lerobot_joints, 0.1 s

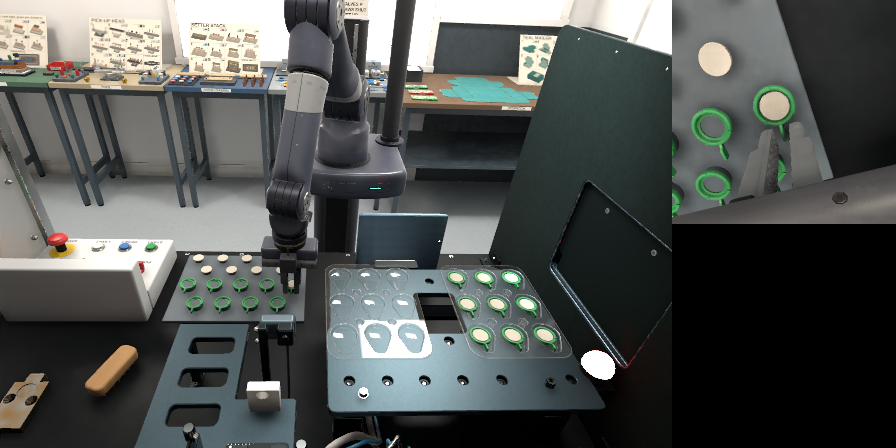R joints 16 56 92 0 32 -14, 482 -122 35, 0 0 -100, 4 100 0, 13. Torso joints 573. Base. Camera 1140 -66 646, -83 4 -56, 3 100 4
{"j1.pos": 16.2, "j2.pos": 55.5, "j3.pos": 92.0, "j4.pos": 0.2, "j5.pos": 32.4, "j6.pos": -13.9, "grip.pos": 12, "t1.pos": 572.5, "forward.pos": 0.0, "left.pos": 0.0, "turn_left.pos": 0.0}

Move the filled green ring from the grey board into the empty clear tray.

{"j1.pos": 16.3, "j2.pos": 55.5, "j3.pos": 91.9, "j4.pos": 0.1, "j5.pos": 32.5, "j6.pos": -14.0, "grip.pos": 12, "t1.pos": 572.5, "forward.pos": 0.0, "left.pos": 0.0, "turn_left.pos": 0.0}
